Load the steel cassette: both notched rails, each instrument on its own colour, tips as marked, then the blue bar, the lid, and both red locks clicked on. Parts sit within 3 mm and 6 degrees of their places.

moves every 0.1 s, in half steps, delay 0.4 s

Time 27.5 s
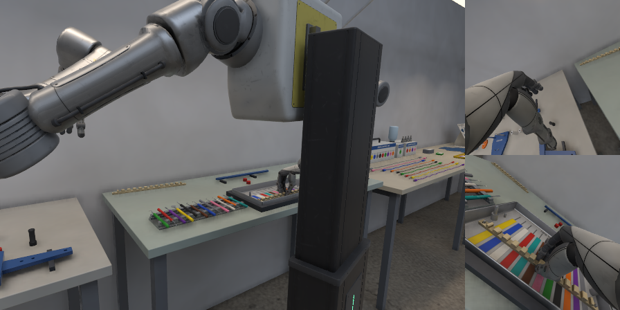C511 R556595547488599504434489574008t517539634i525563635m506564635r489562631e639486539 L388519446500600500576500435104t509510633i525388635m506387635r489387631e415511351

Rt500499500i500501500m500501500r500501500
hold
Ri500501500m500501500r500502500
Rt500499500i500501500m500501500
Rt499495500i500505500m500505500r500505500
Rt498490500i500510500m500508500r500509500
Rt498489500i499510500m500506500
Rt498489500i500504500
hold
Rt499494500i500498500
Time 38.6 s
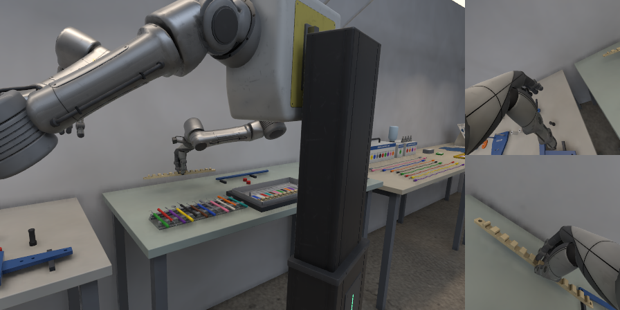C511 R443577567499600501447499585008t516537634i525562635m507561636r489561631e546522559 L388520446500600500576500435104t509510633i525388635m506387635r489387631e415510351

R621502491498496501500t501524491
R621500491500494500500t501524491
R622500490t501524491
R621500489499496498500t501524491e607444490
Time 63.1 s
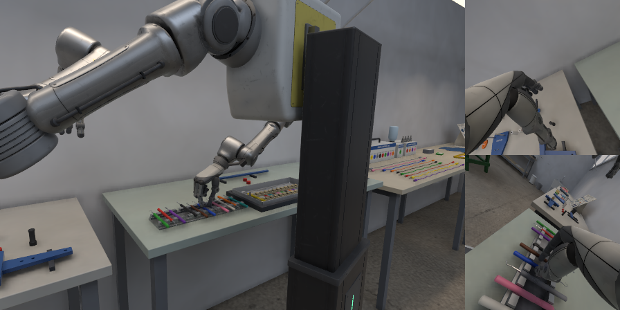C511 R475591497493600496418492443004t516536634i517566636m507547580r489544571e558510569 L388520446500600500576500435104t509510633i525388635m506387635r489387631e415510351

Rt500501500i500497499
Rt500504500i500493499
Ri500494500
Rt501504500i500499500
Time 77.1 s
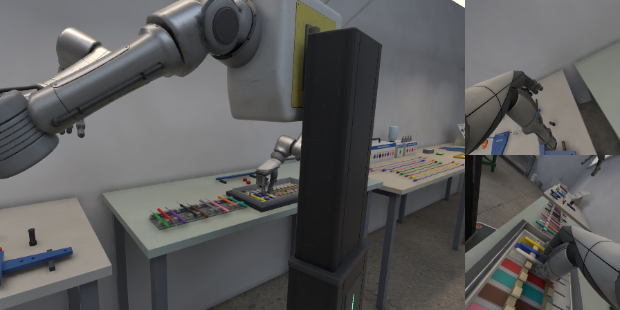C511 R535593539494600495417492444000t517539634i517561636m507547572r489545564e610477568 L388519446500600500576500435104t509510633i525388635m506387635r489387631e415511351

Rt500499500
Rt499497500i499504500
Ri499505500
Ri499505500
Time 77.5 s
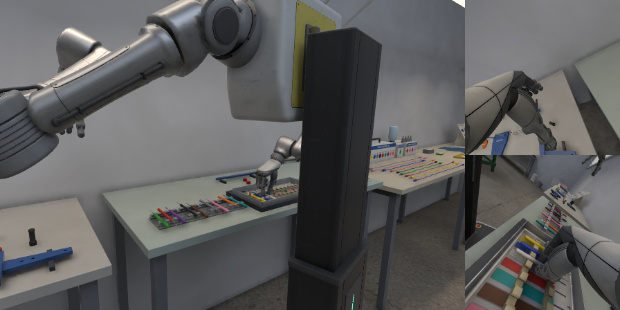C511 R535594540494600495417492444001t516537635i517562636m507547572r489545564e610478568 L388520446500600500576500435104t509510633i525388635m506387635r489387631e415511351

Rt500501500i499505500
Ri499506501
R502498499i499506501
Ri499506501
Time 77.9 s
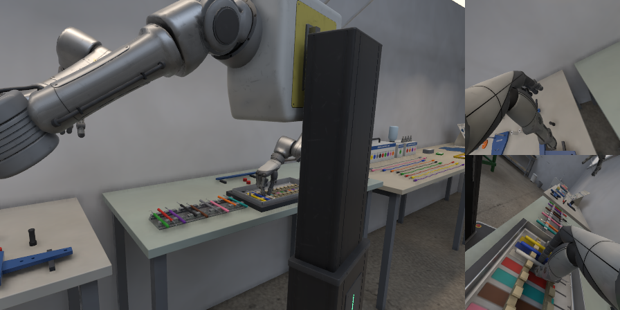C511 R535594539494600496417492444005t516534635i517563635m507547572r489545564e610478567 L388519446500600500576500435104t509510633i525388635m506387635r489387631e415511351

Ri499506501
hold
hold
R500482497i499506502
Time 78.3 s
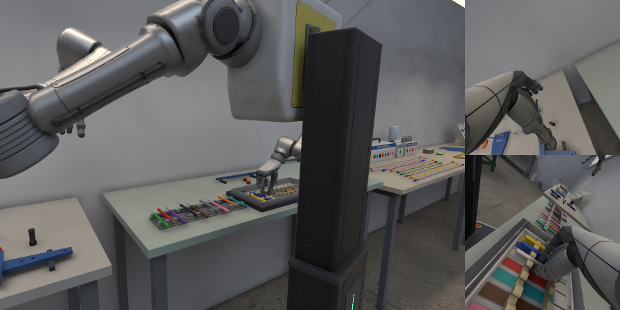C511 R535594540494600496417492444004t516535635i517564635m507547572r489545564e610478567 L388519446500600500576500435104t509510633i525388635m506387635r489387631e415511351

R498464497
R485446491
R468440479502500499500i500498499m500500502r500499503
R440456463503500498500i500496499r500499505
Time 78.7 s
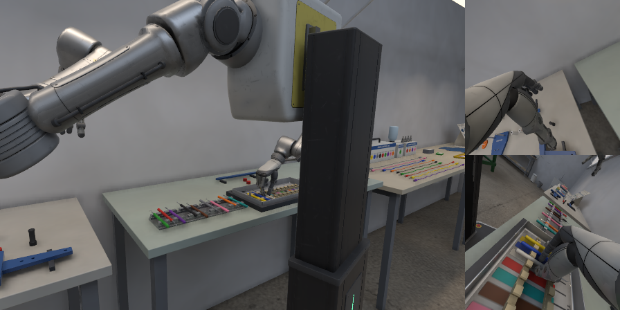C511 R536594540494600495417492444005t516536635i517565635m507547572r489545564e610478567 L388519446500600500576500435104t509510633i525388635m506387635r489387631e415511351

R416480449502500496500m500500502r500499505
R402494440502498496500i500497500m500500502r500500504
R399498440503498495500m500500502
R400498438i500499499m500500502
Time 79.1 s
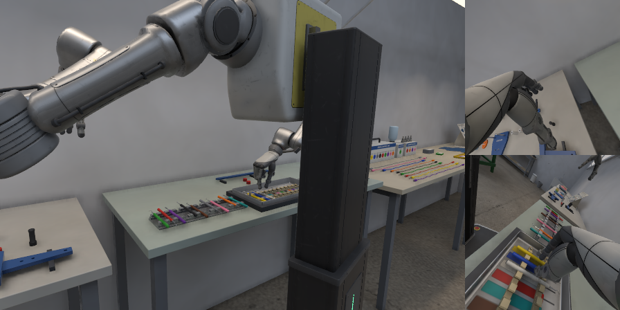C511 R531583537494600496417493444006t516535635i516569636m507547573r489544566e610471569 L388519446500600500576500435104t509510633i525388635m506387635r489387631e415511351

R402498437503500498500m500500502
R400498438505500496500m500500502
R402496440503500495500m500500502e381548510
R399496440502500496500m500500502e376542504
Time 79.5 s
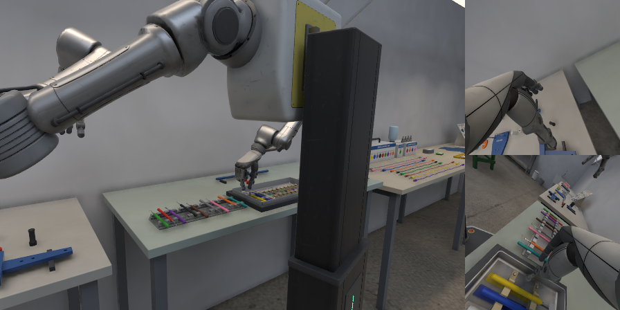C511 R511582525498600498418497443005t516535635i517566636m507547576r489544571e595479575 L388520446500600500576500435104t509510633i525388635m506387635r489387631e415511351

R399498440503500498500m500500502e375540494
R402498440503500498500e376538485
R403498439503500498500
R402498440505498496500
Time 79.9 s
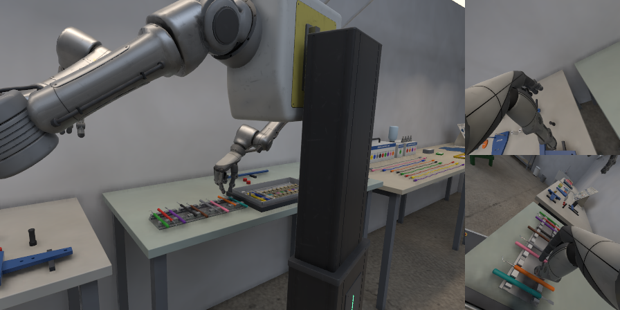C511 R491582513501600500418501443005t516535635i517565635m507547578r489544571e573491577 L388519446500600500576500435104t509510633i525388635m506387635r489387631e415510351

R402496440505498496500
R402496440503500498500
R403498442503500498500
R408504445503500498500e392502447
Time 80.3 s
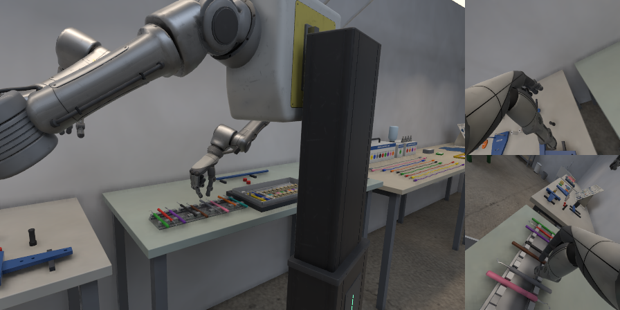C511 R470582500504600503418505443005t516536635i517566635m507547580r489544571e548498574 L388520446500600500576500435104t509510633i525388635m506387635r489387631e415511351

R418512450502500499500
R448522467502500499500
R478526485
R496518498
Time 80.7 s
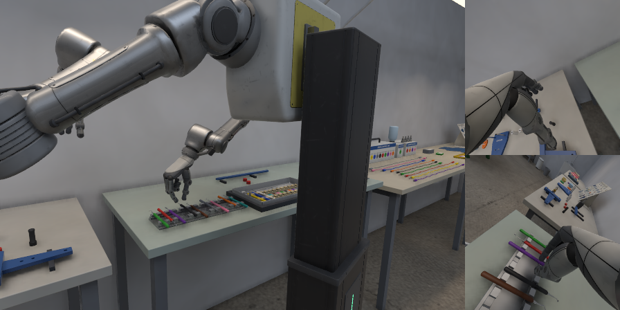C511 R450582488508600505419509443005t516536635i517566635m507547580r489544571e523502566 L387520445500600500576500435104t509510633i525388635m506387635r489387631e415510351

R504510502
hold
R503500500
hold
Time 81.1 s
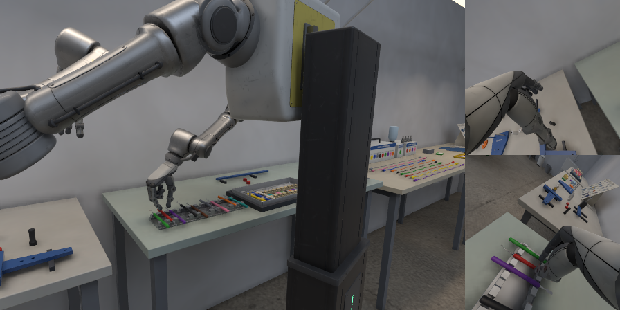C511 R439587482509599506419511443005t516536635i517566635m507547580r489544571e510503557 L387520445500600500576500435104t509510633i525388635m506387635r489387631e415510351

hold
R506510501
R508522504
R507530502
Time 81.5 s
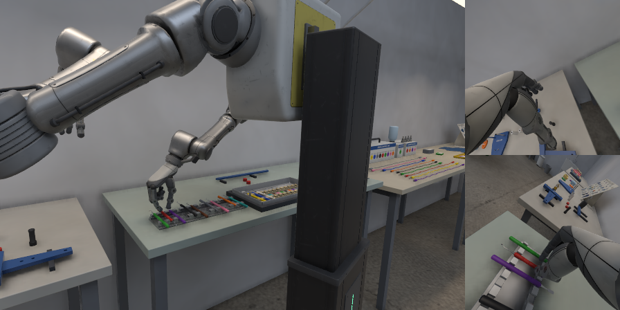C511 R440588482509599506419511443005t516536635i517566635m507547580r489544571e510504556 L388520446500600500576500435104t509510633i525388635m506387635r489387631e415510351

R504528502
R504518499
hold
hold
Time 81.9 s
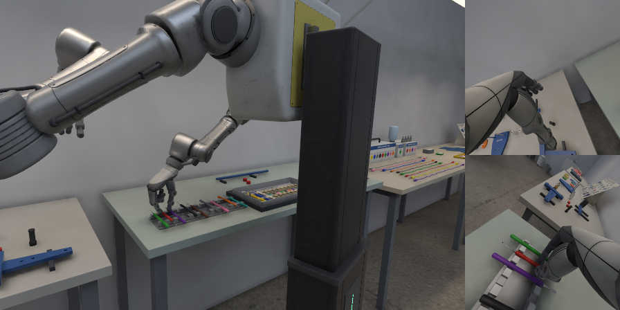C511 R440591482509599506419511443005t516536635i517566635m507547580r489544571e511506556 L388520445500600500576500435104t509510633i525388635m506387635r489387631e415510351

Rt501503500i500500501
Rt501506500i500497501
Rt501506500i500496500
Rt501506500i501493500
Rt501504499i501495499
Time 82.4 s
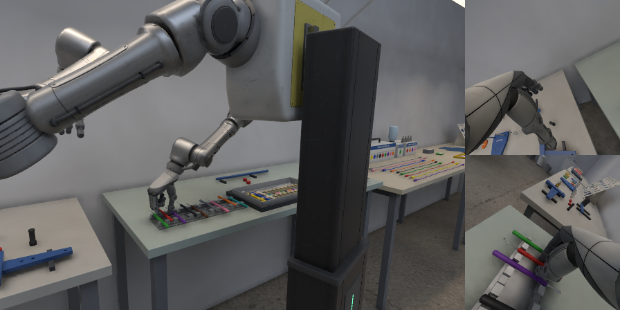C511 R440594482509599506419511443004t516536635i517565635m507547580r489544571e512509554 L388520445500600500576500435104t509510633i525388635m506387635r489387631e415510351

Rt500506497i501493497m500500497r500500498
Ri501493497r500500497
Rt501507498m500500496r500500497
Rt501506498i501494498m500500497r500500497
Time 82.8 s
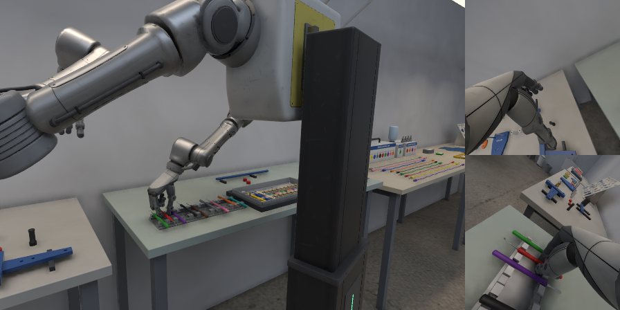C511 R440594482509599506419511443000t517540635i517563636m507547580r489544571e512509554 L388520445500600500576500435104t509510633i525388635m506387635r489387631e415510351

hold
Rm500500497r500501497
R502496499
R502482499
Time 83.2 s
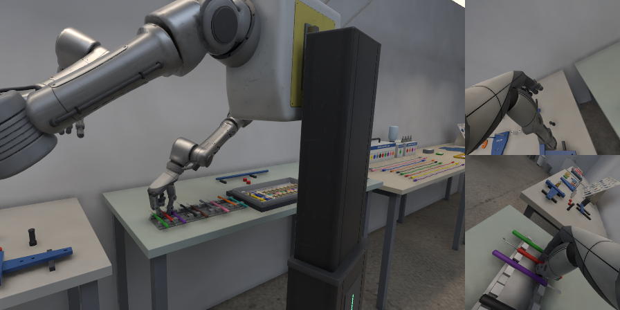C511 R440594482509599506419511443000t517540634i517562636m507547577r489544568e512509554 L388520445500600500576500435104t509510633i525388635m506387635r489387631e415510351

R503466500500502500500
R509446505500506500500
R520438510500514500500e514476527
R537452521498530501500e543502525
